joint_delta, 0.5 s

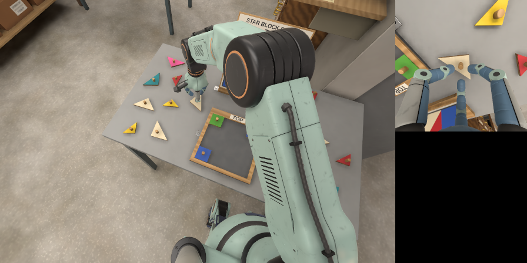R joints -40 52 74 -7 49 16, 453 399 55, 0 -1 -100, 88 48 0, 30, tips 0 -23 146, 20 12 147, -20 12 146. Torso joints 287. Base. Head 21 67. Camera 26 231 714, 37 14 -92, 36 -93 0

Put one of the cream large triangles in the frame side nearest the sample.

R501530494498477503482t500508500i492495500m508495500
